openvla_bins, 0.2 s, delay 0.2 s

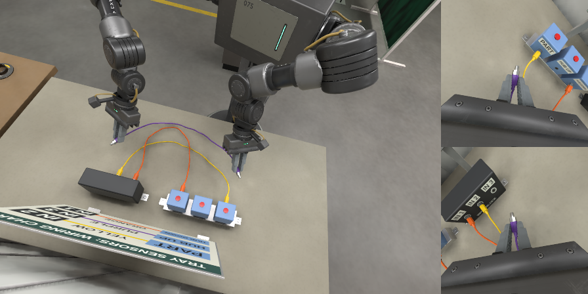R -343 -34 735, -37 78 51, -75 -57 32, 13. L 58 70 737, -10 86 50, -92 12 -38, 13. Base. Camera 759, 13 -46 -88

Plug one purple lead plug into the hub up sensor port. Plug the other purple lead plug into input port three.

119 143 126 130 117 102 0 105 139 125 123 136 155 0 128 128 128
